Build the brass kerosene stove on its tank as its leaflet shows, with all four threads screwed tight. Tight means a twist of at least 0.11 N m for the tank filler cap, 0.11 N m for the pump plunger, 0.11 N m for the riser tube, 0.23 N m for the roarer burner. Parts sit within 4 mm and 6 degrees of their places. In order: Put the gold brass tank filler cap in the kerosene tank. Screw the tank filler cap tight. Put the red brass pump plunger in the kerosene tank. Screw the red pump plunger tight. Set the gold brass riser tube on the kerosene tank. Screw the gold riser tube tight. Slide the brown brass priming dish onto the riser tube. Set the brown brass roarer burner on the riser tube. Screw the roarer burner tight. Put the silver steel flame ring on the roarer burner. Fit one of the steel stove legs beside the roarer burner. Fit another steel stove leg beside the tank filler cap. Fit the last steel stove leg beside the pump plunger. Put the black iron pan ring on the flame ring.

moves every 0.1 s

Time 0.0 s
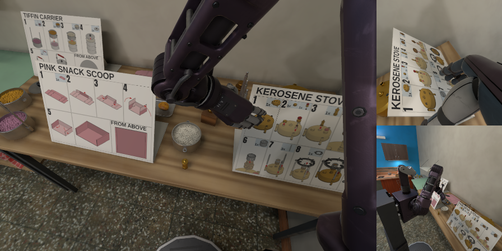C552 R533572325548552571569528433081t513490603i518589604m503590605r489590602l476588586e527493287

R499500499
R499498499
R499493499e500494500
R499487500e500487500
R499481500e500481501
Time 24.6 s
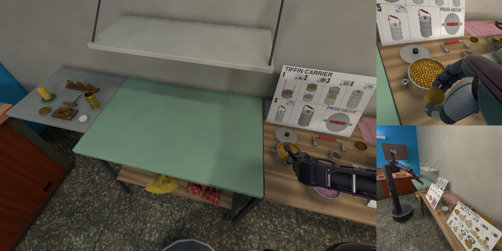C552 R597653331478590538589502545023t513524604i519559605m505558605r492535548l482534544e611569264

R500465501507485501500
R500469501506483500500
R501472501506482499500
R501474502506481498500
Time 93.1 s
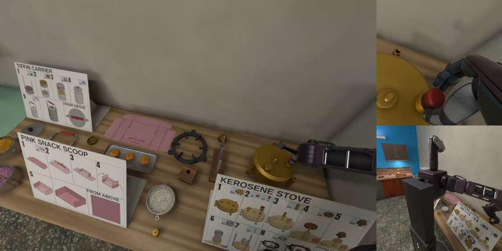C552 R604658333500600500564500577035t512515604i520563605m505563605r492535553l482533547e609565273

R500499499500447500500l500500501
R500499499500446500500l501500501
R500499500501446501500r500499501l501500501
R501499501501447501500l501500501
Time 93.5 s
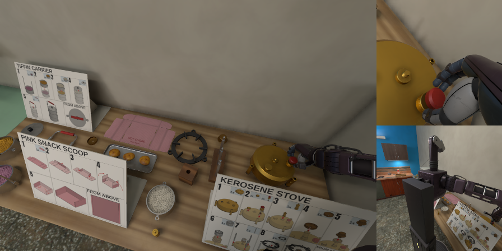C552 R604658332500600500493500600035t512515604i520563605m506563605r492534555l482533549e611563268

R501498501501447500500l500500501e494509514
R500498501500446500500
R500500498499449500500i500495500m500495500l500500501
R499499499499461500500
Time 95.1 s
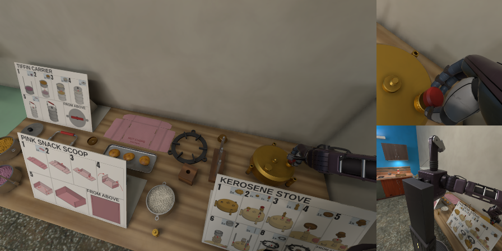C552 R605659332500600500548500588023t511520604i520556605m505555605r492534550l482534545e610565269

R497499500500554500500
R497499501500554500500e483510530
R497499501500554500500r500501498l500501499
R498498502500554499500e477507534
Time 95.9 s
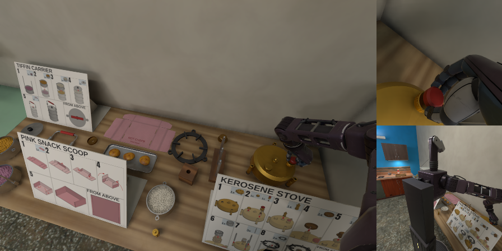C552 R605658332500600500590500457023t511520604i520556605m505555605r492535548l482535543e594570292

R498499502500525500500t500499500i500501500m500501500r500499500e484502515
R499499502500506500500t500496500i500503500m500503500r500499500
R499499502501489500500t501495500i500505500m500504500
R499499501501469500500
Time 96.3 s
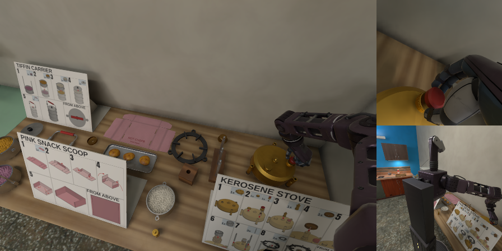C552 R605658332500600500584500445030t511517604i520559606m505559605r492534548l482535543e591569295

R499499499500455500500t500499500
R499500498500448500500i500502500m500502500
R498500498500446500500r500500502l500500501e527497468
R498499499501447501500t501500500m500502500r500499503
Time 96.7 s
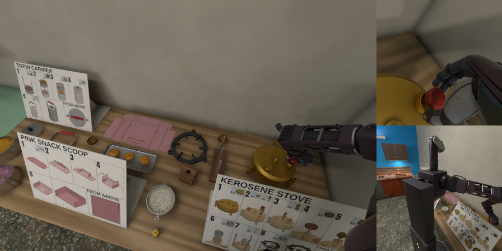C552 R605658332500600500599500511034t511515604i520563606m505561605r492534548l482535543e600566286

R500499499501447500500r500500506l500498504e525499462
R500499500501446500500m500501500l500499503
R500499500500446500500t501500500
R499499499500447501500r500500502l500500501
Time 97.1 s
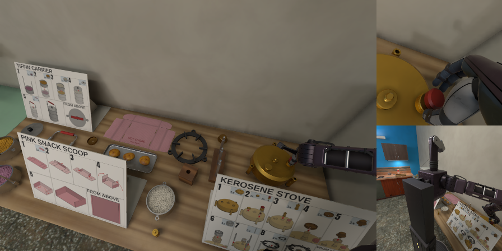C552 R604658333500600500564500577035t512515604i520563606m505563605r492534554l482533547e609565273

R499500499500446501500l500500501
R500500499501446501500l501499503
R501499500501447500500r500500501
R501498501501446500500
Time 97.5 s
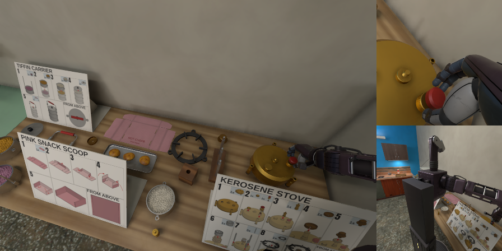C552 R604659332500600500493500600035t512515604i520563606m505563605r492534555l482533549e611563268

R500498501500447500500e493507514
R500499500500447500500
R500500498499450500500t500505500i500494500m500495500
R499499500500461501500
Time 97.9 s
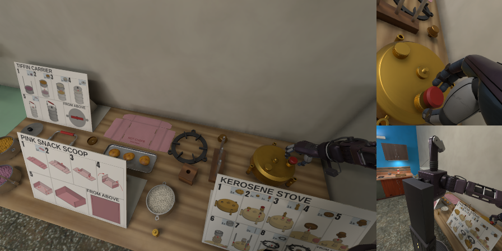C552 R605658332501600500427500568033t513516604i520562606m505562605r492534556l482532550e607567275

R498499500500474501500i500494500m500495500
R498499500500488500500t500504500i500498500m500495500
R498499499500496500500t500502499i499497499m500499499
Rt501508498i499494498m500497498r500500498l500501499
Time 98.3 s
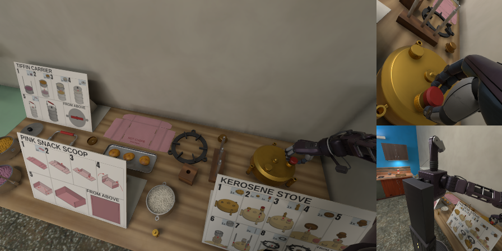C552 R605658332500600500413500549026t513519604i520558606m505557605r492534556l482532550e604570279

Rt501512497i499492498m500496498l500500498
R499499499500502500500t501510498i499494499m500496499r500500497
R499499499500507500500t501510498i499494499l501500498
R499499499500516500500r500500498l501500498
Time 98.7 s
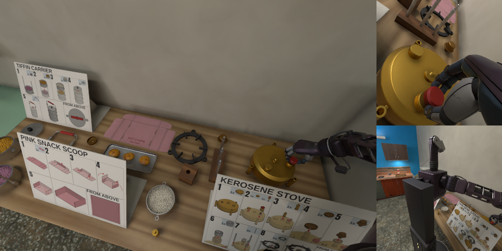C552 R605658332500600500415500552024t512520604i520557606m505556605r492534553l482533548e604570279

R499499500500532500500r500500498
R499499500500546500500r500500498l500500498
R499499499500552500500
R498499500500553500500t502512497i499493498m500496499r500500498l500500498
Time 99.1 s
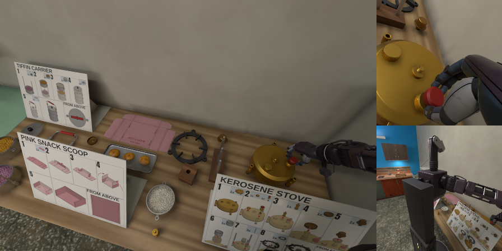C552 R605658333499600500456500590024t512520604i520557606m505556605r492533551l483533546e610564270

R498499500500554500500t502514497i499492498r500500498
R498499500500554500500m500495498l500501498e502501495
R498499500499554499500t504515497r499501498
R499499500499553499500
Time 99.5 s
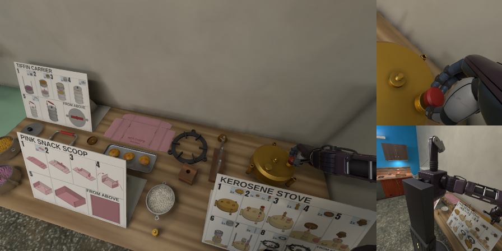C552 R604658332499600500531500595023t511520604i520556606m505556605r492534549l482534544e611563268

R498499501500553499500l500501499
R498499501500553500500
R498499501500553500500e483510529
R498500501500554500500r500501499l500501500
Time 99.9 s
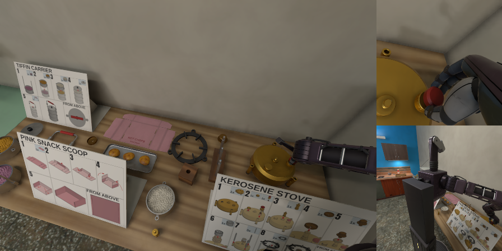C552 R605658332499600500588501548023t512520604i520557606m505556605r491534548l482535543e606567277

R498499502499554499500e477509532
R499499502499554499500e475509532
R499500501499554499500e472504533
R499500501500552500500t503511497i499494498m500496499r500501500e471500533
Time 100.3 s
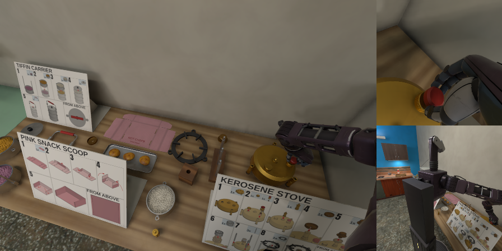C552 R605658332500600500597500474023t512520604i520557606m505556605r491535547l482535543e597570289

R499499502500540500500t501504500i500498500m500499500
R499499502500524500500t500499500i500501500m500501500r500499500e484501515
R499499501500505500500t501497500i500503500m500503500r500499500
R499499501501488500500t501495500i500505500m500505500
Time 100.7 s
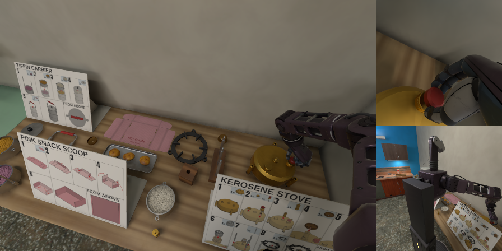C552 R605658332500600500580500440027t511519605i520558606m505558605r492535547l482535543e590570296

R500500501501470500500t501495500i500506500m500506500r500500503l500498502
R500500500500455500500t501497500i500504500r500499503l500499502
R499500498500448500500t501500500m500502500r500499506l500499504e524491476
R498499498500446500500l500499502e527497468
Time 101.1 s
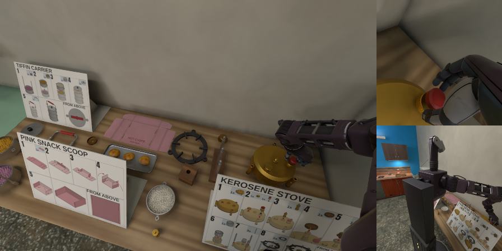C552 R605658332500600499600500492036t512515604i520564606m505564605r492534551l482534545e597566290

R498499499501447500500i500499500l501498503
R499499500501447500500r500500502l501499503e525500462
R499500500501446501500r500500502l501500503
R501499500501446500500
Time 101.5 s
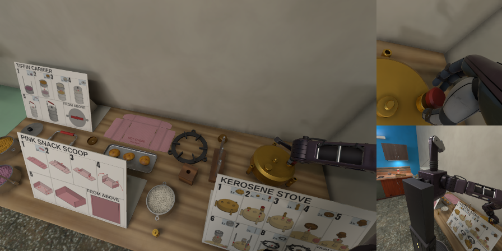C552 R604658333500600500578500563035t513516605i520563606m505564605r492533554l482533549e607566276

R500499499501447500500l500500501
R500499499500447500500
R500499499500446501500
R500499500500446501500
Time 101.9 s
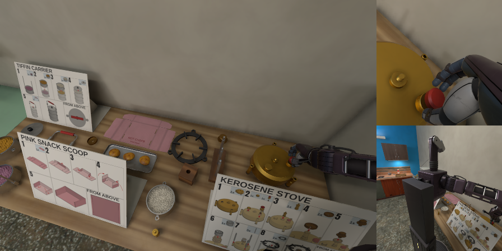C552 R604658332500600500512500599035t513516605i520563606m505564605r492533555l482533550e611563268

R500499500501447501500
R500498502501446500500e493508514
R500499501500446500500
R501500498499450500500t500502500i500493500m500495500
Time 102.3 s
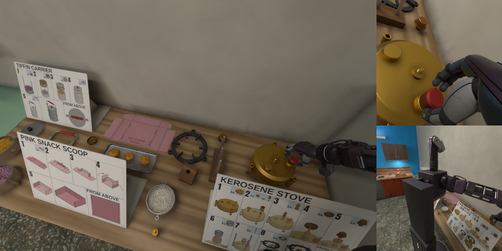C552 R604658333500600500440500580035t513516605i520563606m505564605r492533555l482533550e609565273

R500499499500461501500t500501500
R498499500500476500500i500493500m500495500
R498499500500495500500t500499500i499498499m500495500
R499500499500512500500t500502500i499497499m500499500
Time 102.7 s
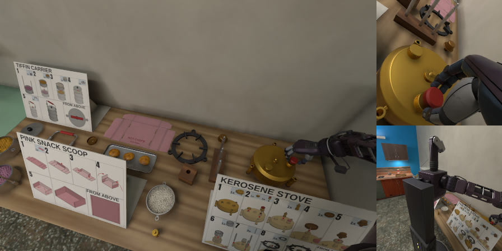C552 R604658332500600500415500552028t513516605i520557606m505558605r492533555l482533550e604570279

R500500499500531500500t500507499i499495499m500499499r500500499l500500499
R499499499500546500500t501513497i499493498m500497498r500500497l500500498
R499498499500553500500t501515497i499491498m500495498l501500498
R499498499500554500500t502513497l501500498
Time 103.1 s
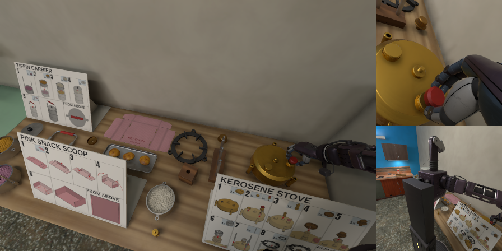C552 R604659333500600500456500590024t512520604i520556605m505556604r492533553l482533548e610564270

R499498500500553500500t503514497i499489498m500494499r500500498l501501498
R498498500500553500500r500500498e502500494
R498498500500554499500i498490497r500500498l500500498
R498499499499554499500m500496498r500500498l500500498
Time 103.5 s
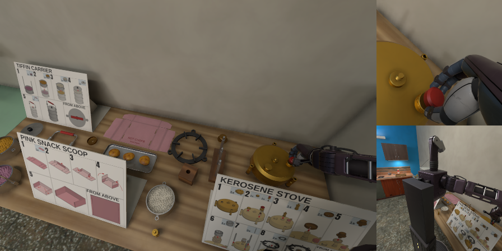C552 R605659332499600500530500595023t511519604i521555606m505555605r492534551l483533546e611564268

R498499500500554500500
R498499500500554500500r500501498l500500498e486508526
R498498500500553499500
R498498501499553499500
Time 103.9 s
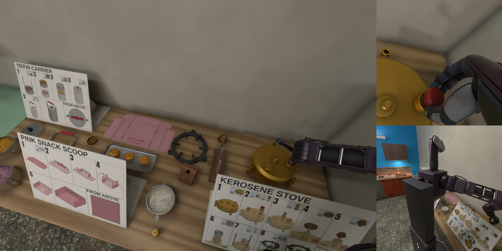C552 R605659332500600500588500548023t512519604i520555606m505555604r492534549l482533544e606567277

R498499501500554500500e478509531
R498499501500554500500t504515496r500501499l500501500
R498499501499553500500e473504532
R498499501499552500500t504511498i499493498m500497499e471501532
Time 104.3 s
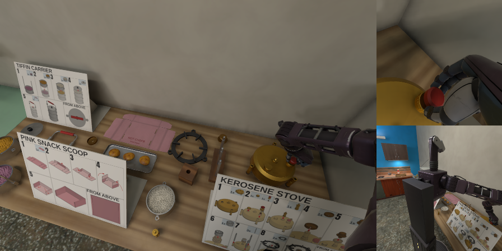C552 R605659332500600500597500474023t512520604i520555606m505555604r492535548l482534543e597571289

R498498502500540499500t500504500i500497500m500499500e476500524
R498498502500525499500t499499500i500501500m500501500r500499501l500499500
R498499501501506500500t500497500i500503500m500503500e494498506
R499499501501488500500t500495500i499505500m500504500
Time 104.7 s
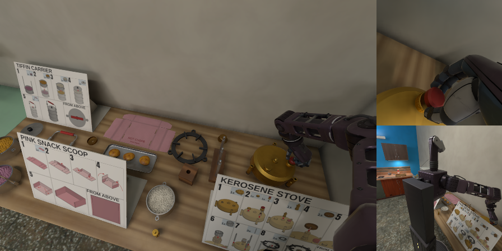C552 R605659332500600500580500440027t511518605i521557606m505558605r492534548l482533544e590571295

R499499500500469500500t501495500i499508499m500506500r500500502l501499502
R499499500500455500500t501498500i500505499r500500502l501500504
R499500499500448501500t501500500m500502500r499501504l500500504
R499500499500447501500r500500503l500500503e528497467
